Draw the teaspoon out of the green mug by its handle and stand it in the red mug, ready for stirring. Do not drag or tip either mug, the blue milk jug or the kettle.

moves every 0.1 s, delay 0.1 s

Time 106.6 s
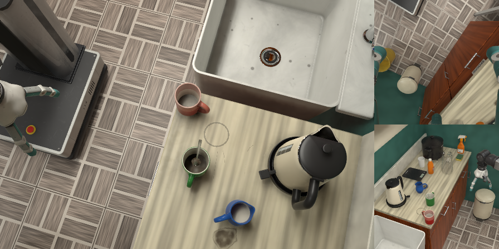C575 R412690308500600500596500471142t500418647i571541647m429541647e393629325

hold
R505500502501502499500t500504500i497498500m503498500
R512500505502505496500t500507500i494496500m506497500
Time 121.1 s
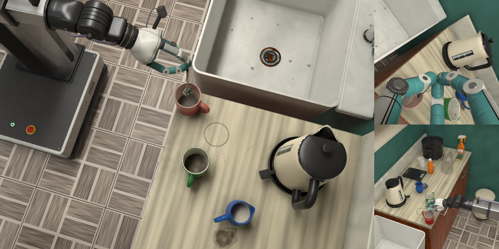C575 R502714350583552479501462407000t500492646i506505646m495505646e426682369

R500528500e502522499
R500528500e502522499
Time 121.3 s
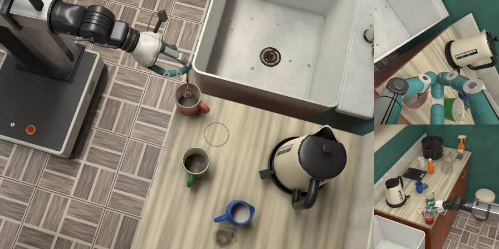C575 R502719350583552479501462407000t500492646i506505646m495505646e427687369

R499526500e501522500
R499524500e500522500
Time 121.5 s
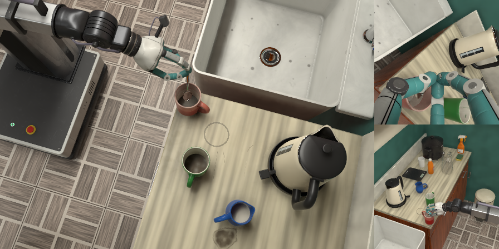C575 R502725350582553480501463407000t500492646i506505646m495505646e427692369

R500524500e500522500
R500524500e500522500
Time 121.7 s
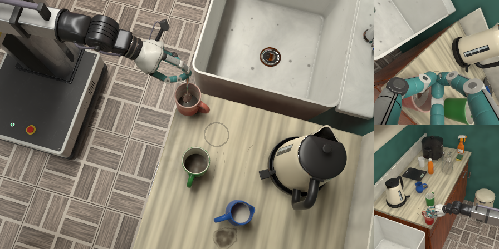C575 R502730350582553480501463407000t500492646i506505646m495505646e427697369

R500520500e499522500
R500513500i490491493e498516500
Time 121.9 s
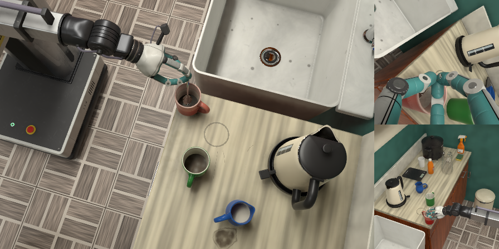C575 R502735350582553480501463407000t500492646i506505646m495505646e427702369

hold
hold
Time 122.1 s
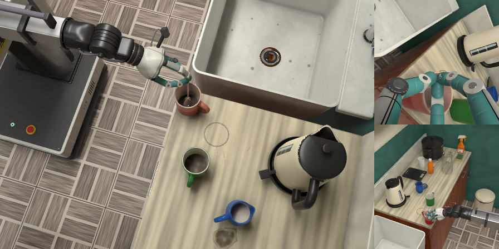C575 R502738350583552479501462407000t500492646i506505646m495505646e426706369

hold
hold
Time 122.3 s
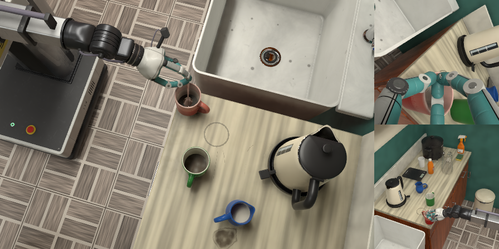C575 R502738350583552479501462407000t500492646i506505646m495505646e426706369

Rt500510494i491492494m510493493
Rt500504498i496497498m504497498
Rt500499500i500501500m499500500
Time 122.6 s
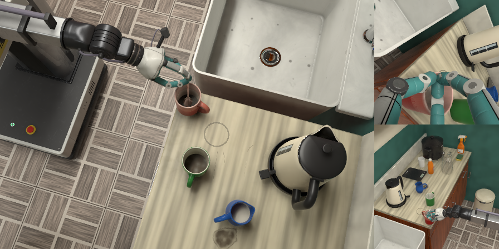C575 R502738350583552479501462407000t500491646i506505646m495505646e426706369

Ri501500500
Ri501500500m499500500
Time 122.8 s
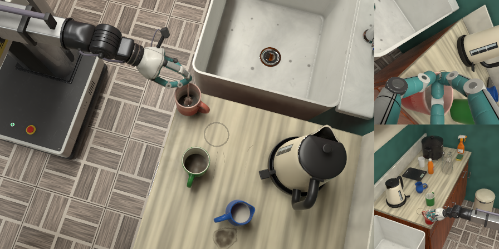C575 R502738350583552479501462407003t500490647i507506647m493505646e426706369

Rt500500499m499500499
Rt500498499i502501499m498501499
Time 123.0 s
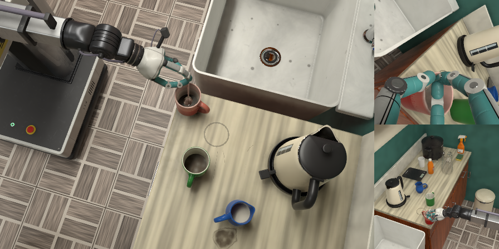C575 R502738350583552479501462407004t500489647i508506647m493506646e426706369

Rt500494499i506503499m494503500
Rt500493500i508503500m493504501
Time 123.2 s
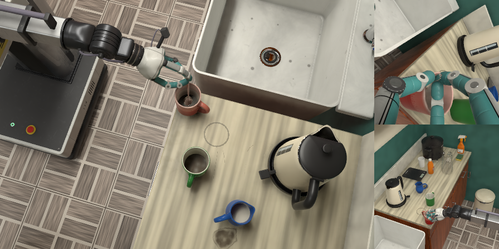C575 R502738350583552479501462407006t500488646i508507646m492506645e426706369

Rt500495500i506502500m494502501
Rt500499501
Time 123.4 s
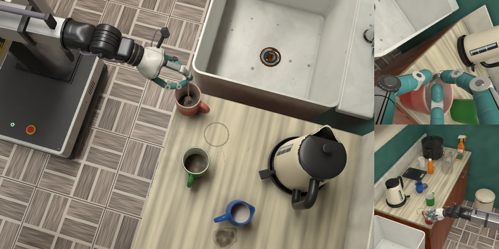C575 R502738350583552479501462407017t500483646i514509646m487509646e426706369

R496499501t500498500i503501500m496501500
R491498502500500499500i502501500m498501500
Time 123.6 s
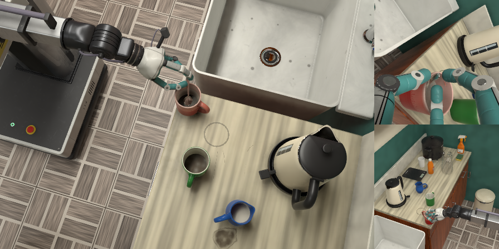C575 R502738350583552479501462407019t500482647i515509646m485509646e426706369

R485496504499500498500t500496500i504502500m496502500
R481494505499500497500t500499500i501501500m498501500
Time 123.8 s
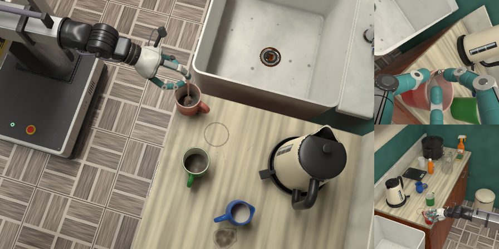C575 R500737350584551479500462407023t500481646i517510646m484509646e424706370

R475493506499500496500t500496500i504502500m496502500
R471492507499500496500t500498500i501501500m498501500
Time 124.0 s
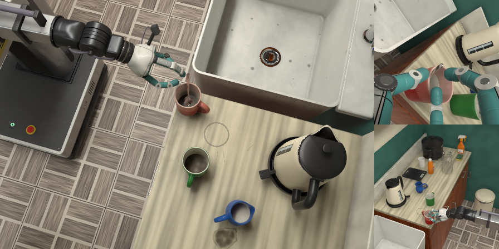C575 R495736352585549479499461408026t500479646i518511646m482510646e420706371

R468492508499500496500t500495500i504502500m496502500
R468492508499500496500t500498500i502501500m499501500
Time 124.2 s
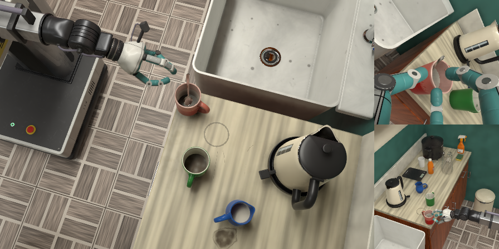C575 R488734353586546479498461408030t500477646i519511646m480511646e413706373

R474493506499500496500t500496500i504502500m496502500
R481494504499500497500t500497500
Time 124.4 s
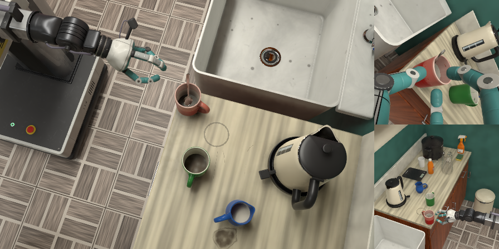C575 R482732355588543478497460408033t500475646i521512646m479512646e405706375

R490497502m497502500
R496499501
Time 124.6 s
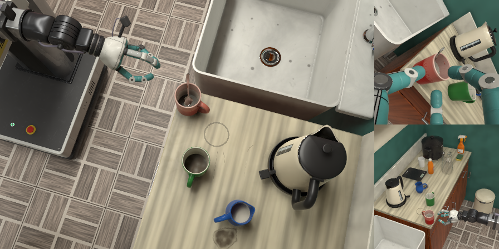C575 R478731356588541478496459409038t500473646i523513646m477513646e400706376

hold
hold
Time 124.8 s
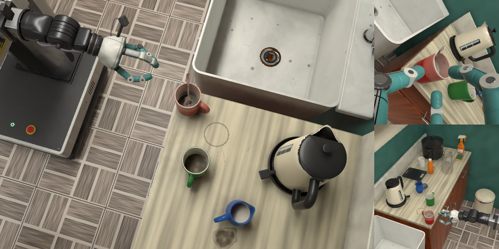C575 R478731356588541478496459409040t500472646i524514646m476514646e399706376

hold
hold
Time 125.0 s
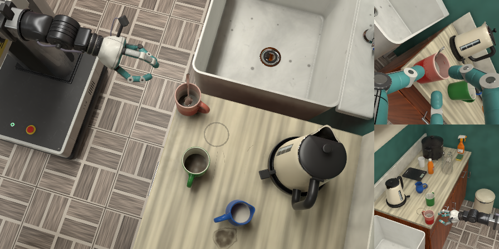C575 R478731356588541478496459409040t500472646i524514646m476514646e399706376

hold
hold
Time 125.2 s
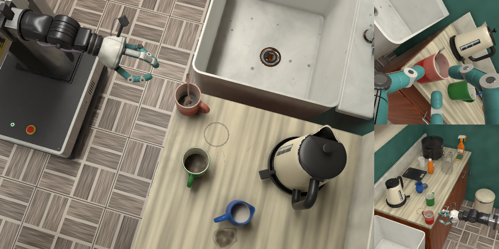C575 R478731356588541478496459409040t500472646i524514646m476514646e399706376

hold
hold
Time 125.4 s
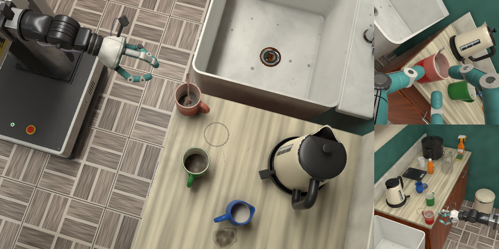C575 R478731356588541478496459409040t500472646i524514646m476514646e399706376

done
